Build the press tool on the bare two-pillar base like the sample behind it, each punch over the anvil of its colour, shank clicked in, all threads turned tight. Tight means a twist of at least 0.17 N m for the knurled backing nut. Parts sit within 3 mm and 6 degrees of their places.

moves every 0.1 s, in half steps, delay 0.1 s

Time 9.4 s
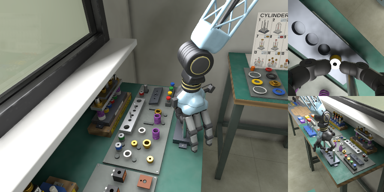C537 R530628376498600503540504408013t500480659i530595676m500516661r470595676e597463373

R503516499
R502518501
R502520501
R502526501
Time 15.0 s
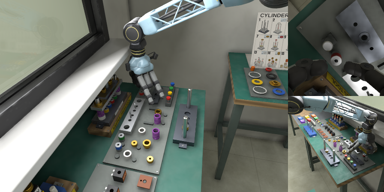C537 R488625438500600501555501417026t500474658i530622659m500523660r470623659e587515391

hold
hold
R499504497499500502500
R499510497
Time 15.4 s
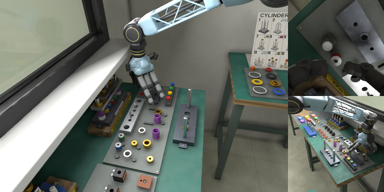C537 R488625438499600502555502417026t500474658i530623658m500523660r470623658e587515391

R499514497
R498514499
R498512499
R500508500t500502500i500502498m500498500r500502498
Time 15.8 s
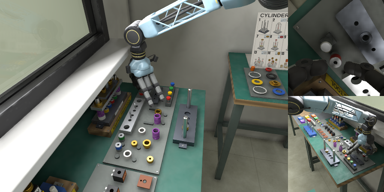C537 R488628437499600501555502417026t500474658i530623658m500523660r470623658e587516392

R500504500t500505500m500495500
R500502500m500495500
Rt500504500i500502498m500495500r500502498
Rt500503500m500495500
